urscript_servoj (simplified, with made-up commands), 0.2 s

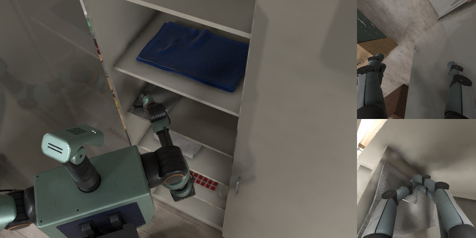R joints 3 7 117 12 -66 10, 596 -233 376, 81 12 -58, 59 -17 79, 0, tips 0 -5 146, 12 2 147, -12 9 147. L joints 15 128 136 -52 75 -54, 314 327 594, 0 0 -100, 0 -100 0, 126, tips 0 75 145, 12 -74 147, -12 -74 147. Torso joints 940. Camera -436 -177 1691, 55 -11 -83, -29 -96 -6
right: servoj([0.0599, 0.1191, 2.0502, 0.2131, -1.1497, 0.1828])
right: rq_move(255)
right: set_thumb([0.000, -0.005, 0.146])
right: set_index([0.012, 0.002, 0.147])
right: set_middle([-0.012, 0.009, 0.147])
left: servoj([0.2639, 2.2395, 2.3795, -0.8990, 1.3146, -0.9441])
left: rq_move(0)
left: set_thumb([0.000, 0.075, 0.145])
left: set_index([0.012, -0.074, 0.147])
left: set_middle([-0.012, -0.074, 0.147])
set_torso([0.940])

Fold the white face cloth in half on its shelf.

right: servoj([0.0317, 0.0913, 2.0477, 0.2351, -1.1262, 0.0688])
right: set_thumb([0.000, 0.004, 0.142])
right: set_index([0.012, -0.004, 0.144])
right: set_middle([-0.012, 0.001, 0.145])
left: servoj([0.2620, 2.2423, 2.3786, -0.8977, 1.3120, -0.9457])
